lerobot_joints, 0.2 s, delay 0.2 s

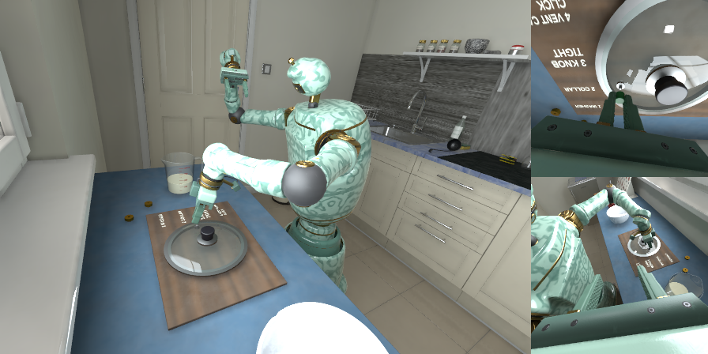R joints 92 34 -17 109 -102 127 -56, 414 -133 406, -13 81 -57, 99 16 1, 62. L joints 111 54 -102 115 -132 87 -140, 554 245 68, 31 0 -95, -2 100 -1, 15. Torso joints 184. Base. Camera 514 903 526, -22 -88 -42, -98 19 12
{"right_j1.pos": 91.8, "right_j2.pos": 33.7, "right_j3.pos": -17.2, "right_j4.pos": 108.9, "right_j5.pos": -102.3, "right_j6.pos": 126.5, "right_j7.pos": -55.8, "right_grip.pos": 56, "left_j1.pos": 110.7, "left_j2.pos": 54.3, "left_j3.pos": -102.1, "left_j4.pos": 114.9, "left_j5.pos": -132.3, "left_j6.pos": 86.5, "left_j7.pos": -140.3, "left_grip.pos": 13, "t1.pos": 184.1, "forward.pos": 0.0, "left.pos": 0.0, "turn_left.pos": 0.0}

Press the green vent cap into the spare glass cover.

{"right_j1.pos": 91.8, "right_j2.pos": 33.7, "right_j3.pos": -17.2, "right_j4.pos": 108.9, "right_j5.pos": -102.3, "right_j6.pos": 126.5, "right_j7.pos": -55.8, "right_grip.pos": 56, "left_j1.pos": 108.7, "left_j2.pos": 54.2, "left_j3.pos": -102.7, "left_j4.pos": 115.0, "left_j5.pos": -133.9, "left_j6.pos": 84.9, "left_j7.pos": -138.7, "left_grip.pos": 0, "t1.pos": 184.1, "forward.pos": 0.0, "left.pos": 0.0, "turn_left.pos": 0.0}
